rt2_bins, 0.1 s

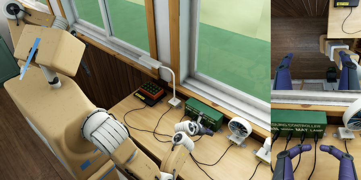R 523 -334 69, 74 -2 -67, -3 -100 0, 19, tips 0 -19 130, 0 17 130. L 277 342 296, 0 0 -100, 0 -100 0, 126, tips 0 75 146, 0 -74 147. Base. Camera -181 -715 1058, 46 59 -66, 71 -69 -13

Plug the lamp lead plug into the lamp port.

0 128 128 128 128 128 128 244 128 128 129 128 130 129 128 128 128 128 128 128 0 128 128 128 128 128 128 128 128 128
